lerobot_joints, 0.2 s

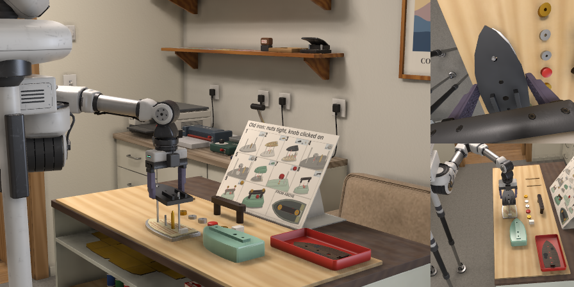R joints -73 103 89 125 78 83 39, 628 66 125, 0 0 -100, 100 0 0, 86. Torso joints 660. Base. Camera -355 -1483 580, 59 79 -17, 80 -60 0
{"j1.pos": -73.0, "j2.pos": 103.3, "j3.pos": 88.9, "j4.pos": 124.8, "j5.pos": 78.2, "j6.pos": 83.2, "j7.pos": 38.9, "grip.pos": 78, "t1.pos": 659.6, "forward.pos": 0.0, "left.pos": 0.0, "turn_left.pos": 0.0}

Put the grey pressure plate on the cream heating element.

{"j1.pos": -72.9, "j2.pos": 102.6, "j3.pos": 90.3, "j4.pos": 125.1, "j5.pos": 79.5, "j6.pos": 82.4, "j7.pos": 38.7, "grip.pos": 70, "t1.pos": 660.0, "forward.pos": 0.0, "left.pos": -0.1, "turn_left.pos": 0.0}
